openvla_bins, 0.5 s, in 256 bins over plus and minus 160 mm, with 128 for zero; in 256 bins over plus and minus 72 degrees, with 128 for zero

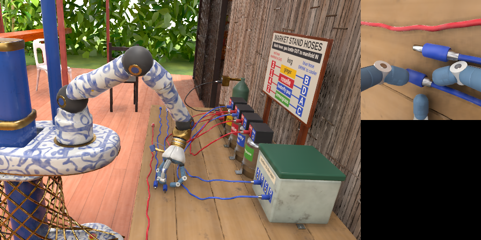R -55 242 1019, -29 92 -25, 26 33 91, 30, tips 0 -23 133, 20 11 133, -20 11 133. Base. Camera 606, 7 -93 -36

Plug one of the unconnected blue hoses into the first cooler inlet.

133 131 128 130 99 117 53 128 128 128 128 128 128 128 128 128 128 128 128
